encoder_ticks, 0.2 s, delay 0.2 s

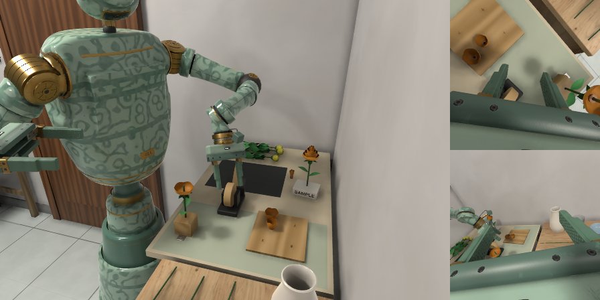R joints -22 34 53 137 -88 70 -55, 345 -343 399, 77 64 -7, 64 -77 -5, 110. L joints 73 33 -89 114 -153 81 24, 447 50 157, 34 -27 -90, -62 -79 1, 56. Torso joints 393. Base. Camera 879 -581 626, -52 74 -42, 82 58 -1
1800,2429,2655,3602,1047,2841,1424,110,2875,2422,1033,3343,308,2972,2321,56,393,0,0,2048

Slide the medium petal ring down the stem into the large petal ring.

1800,2429,2655,3603,1047,2840,1424,110,2819,2461,1059,3190,339,2871,2290,56,393,0,0,2048
